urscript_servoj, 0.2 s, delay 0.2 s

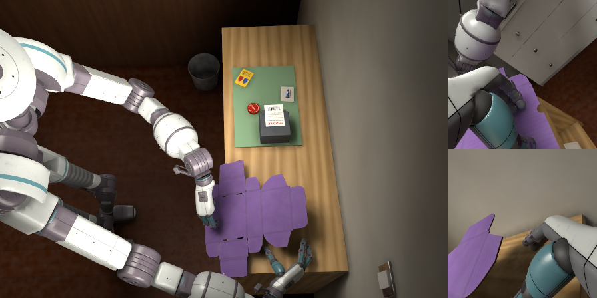R joints 60 18 8 37 87 -73 -27, 873 -287 830, -6 92 -39, 98 12 14, 119, tips 22 -14 152, 30 129 154, 6 131 155. L joints 50 18 -51 102 47 -66 -40, 603 -137 801, 26 -4 -97, 0 100 -4, 56, tips 21 -20 153, 29 -96 154, 6 -96 154. Torso joints 504. Base. Camera 687 -597 2393, -2 42 -91, 100 -2 -3
servoj([1.0527, 0.3161, 0.1391, 0.6447, 1.5237, -1.2825, -0.4721]) # right
rq_move(0) # right
set_thumb([0.022, -0.014, 0.152]) # right
set_index([0.030, 0.129, 0.154]) # right
set_middle([0.006, 0.131, 0.155]) # right
servoj([0.8702, 0.3089, -0.8940, 1.7768, 0.8275, -1.1536, -0.7015]) # left
rq_move(136) # left
set_thumb([0.021, -0.020, 0.153]) # left
set_index([0.029, -0.096, 0.154]) # left
set_middle([0.006, -0.096, 0.154]) # left
set_torso([0.504])
set_base([0.000, 0.000, 0.0000])

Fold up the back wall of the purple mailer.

servoj([1.0669, 0.2676, 0.1019, 0.6468, 1.5040, -1.3236, -0.4786]) # right
set_index([0.030, 0.130, 0.154]) # right
set_middle([0.006, 0.131, 0.154]) # right
servoj([0.8790, 0.3079, -0.8902, 1.7766, 0.8330, -1.1619, -0.6988]) # left
set_thumb([0.022, -0.020, 0.153]) # left
set_base([0.000, 0.000, -0.0001])
